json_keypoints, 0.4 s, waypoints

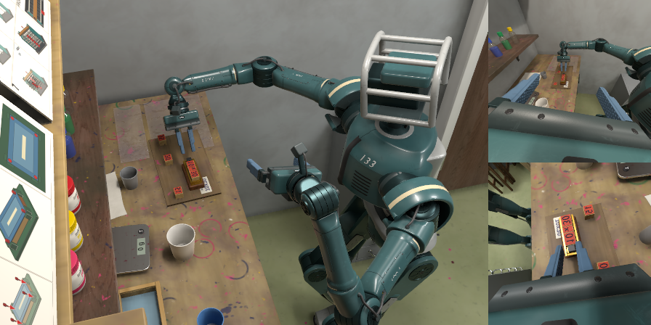R 545 -348 96, -4 63 -77, 100 6 0, 24. L 396 116 453, 17 -92 -36, -96 -7 -27, 110. Base. Camera 677 973 1387, -16 -68 -72, -97 25 -1
{"right": {"points": [549.5, -423.7, 189.3, 523.4, -349.1, 96.4, 567.2, -346.6, 96.4]}, "left": {"points": [375.7, 226.3, 496.3, 333.4, 111.7, 435.4, 458.3, 120.7, 470.4]}, "base": [0.0, 0.0, 0.000]}

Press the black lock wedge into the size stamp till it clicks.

{"right": {"points": [514.7, -439.5, 258.5, 488.4, -364.9, 165.6, 532.2, -362.4, 165.6]}, "left": {"points": [375.8, 226.2, 496.5, 333.4, 111.7, 435.6, 458.3, 120.7, 470.6]}}
